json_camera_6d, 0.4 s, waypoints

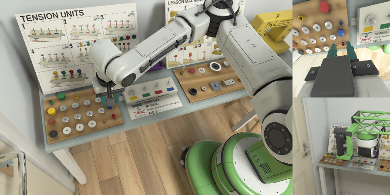R -133 11 721, -11 54 83, 93 -23 28, 34. Base. Camera 704, 12 -54 -83
{"arm": {"position": [-0.133, 0.011, 0.721], "rotation": [-0.343, -0.807, 0.480, 0.932, -0.230, 0.279], "gripper": 0.034}, "base": [0.000, 0.000, 0.000]}

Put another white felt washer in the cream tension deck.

{"arm": {"position": [-0.188, 0.066, 0.702], "rotation": [-0.344, -0.807, 0.480, 0.932, -0.229, 0.282], "gripper": 0.034}, "base": [0.000, 0.000, 0.000]}
